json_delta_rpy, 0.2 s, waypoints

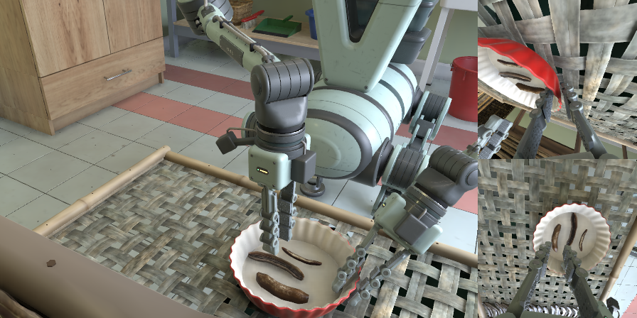R 615 63 473, 0 5 -100, -99 10 1, 26. L 574 176 385, 51 -38 -77, 0 90 -44, 19. Camera 1060 247 896, -74 -43 -52, -51 86 2

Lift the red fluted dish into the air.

{"right": {"position": {"x": 6.1, "y": 3.1, "z": -0.5}, "rotation": {"roll": -2.0, "pitch": -0.6, "yaw": 0.0}}, "left": {"position": {"x": 5.5, "y": -2.8, "z": -2.6}, "rotation": {"roll": -0.8, "pitch": -14.3, "yaw": 7.1}}}
